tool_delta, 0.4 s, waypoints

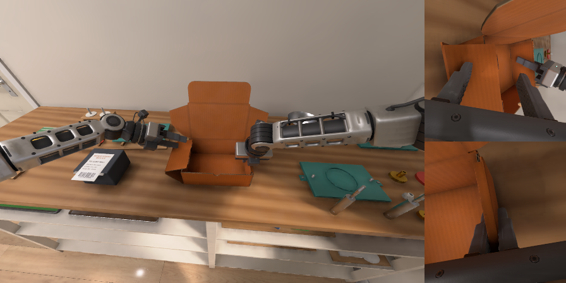R 134 441 388, 2 90 43, 100 -1 -3, 9. L -121 371 408, 82 52 25, 58 -73 -36, 62. Base. Head 0 42. Camera 481, 0 67 74, 100 0 0

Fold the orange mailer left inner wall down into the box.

R498496505501499499498 L481501540540497499495 B500500500
